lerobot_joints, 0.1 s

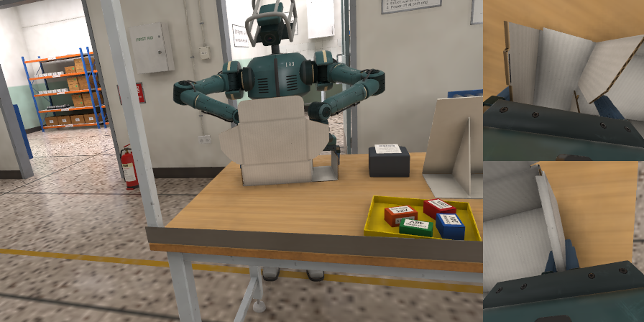R joints 88 33 -109 98 -116 63 -107, 523 -128 20, 35 0 -94, 3 -100 1, 9. L joints 80 30 -95 81 -95 77 -127, 521 137 17, 0 -5 -100, 2 -100 5, 110. Torso joints 347. Base. Camera 1680 50 414, -95 -15 -28, -13 99 -11
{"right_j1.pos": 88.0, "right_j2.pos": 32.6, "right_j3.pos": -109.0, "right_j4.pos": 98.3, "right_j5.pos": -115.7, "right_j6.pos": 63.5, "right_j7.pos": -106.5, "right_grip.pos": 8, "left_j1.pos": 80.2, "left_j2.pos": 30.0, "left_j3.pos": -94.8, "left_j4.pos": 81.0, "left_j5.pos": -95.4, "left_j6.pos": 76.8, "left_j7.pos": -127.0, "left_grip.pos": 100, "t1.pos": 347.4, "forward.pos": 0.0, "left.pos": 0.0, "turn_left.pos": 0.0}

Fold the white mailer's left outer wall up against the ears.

{"right_j1.pos": 87.8, "right_j2.pos": 32.2, "right_j3.pos": -109.4, "right_j4.pos": 98.7, "right_j5.pos": -117.9, "right_j6.pos": 63.1, "right_j7.pos": -105.0, "right_grip.pos": 0, "left_j1.pos": 79.6, "left_j2.pos": 29.7, "left_j3.pos": -94.2, "left_j4.pos": 80.5, "left_j5.pos": -94.3, "left_j6.pos": 75.9, "left_j7.pos": -127.6, "left_grip.pos": 99, "t1.pos": 346.8, "forward.pos": 0.0, "left.pos": 0.1, "turn_left.pos": 0.0}
